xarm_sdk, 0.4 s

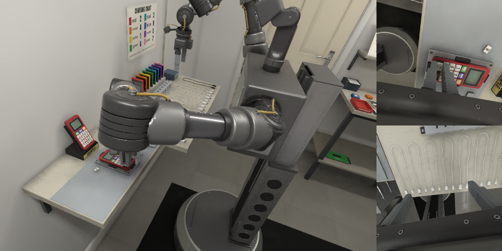R 422 -178 276, 0 0 -100, 0 -100 0, 110. L 479 287 46, 0 0 -100, 99 -11 0, 11. Base. Camera 208 790 645, 10 -80 -59, -97 -22 14
right.set_servo_cartesian([421.6, -178.4, 276.5, -180.0, 0.0, 0.0])
right.set_gripper_position(850)
left.set_servo_cartesian([478.5, 287.3, 45.6, -180.0, 0.2, 83.6])
left.set_gripper_position(83)
base.move(0.0, 0.0, 0.0)

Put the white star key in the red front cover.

right.set_servo_cartesian([421.6, -178.6, 276.5, -180.0, 0.0, 0.0])
left.set_servo_cartesian([478.7, 288.0, 36.4, -180.0, 0.2, 83.7])
left.set_gripper_position(68)
base.move(0.1, 0.0, 0.0)
